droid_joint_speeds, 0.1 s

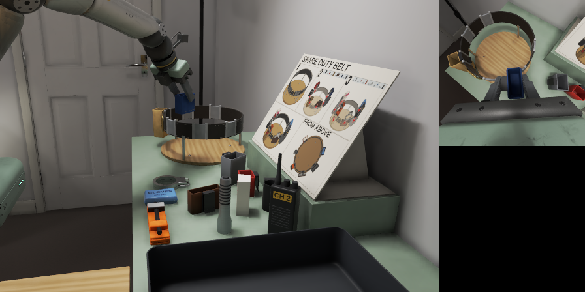R joints 41 43 81 105 -55 39 -163, 596 198 228, 43 38 -82, 66 -75 0, 42. Torso joints 520. Camera 448 -888 434, 22 92 -32, 97 -23 2

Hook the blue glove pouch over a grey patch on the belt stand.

[-0.60, 0.36, -0.31, -0.94, -0.18, 0.42, 0.13, 0.71, -0.002]
